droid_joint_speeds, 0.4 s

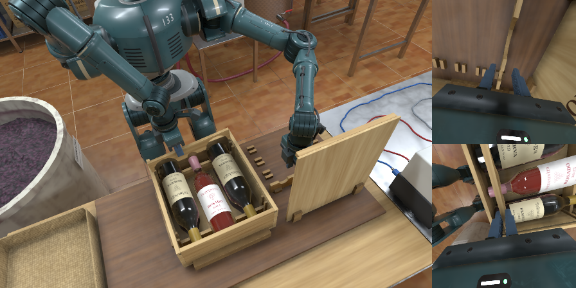R joints 138 -1 -146 115 -37 29 -30, 369 -42 186, 1 8 -100, 100 -1 1, 8. L joints 71 42 -80 77 77 -84 124, 537 270 99, 0 0 -100, 100 0 0, 36. Torso joints 462. Base. Camera 950 -92 876, -61 18 -77, 39 92 -9

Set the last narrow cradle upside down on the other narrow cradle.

[-0.03, -0.08, -0.01, 0.01, -0.01, -0.07, 0.06, 1.00, -0.13, -0.05, -0.02, -0.10, -0.07, 0.14, -0.04, 0.67, 0.000, 0.000, 0.000, 0.000]
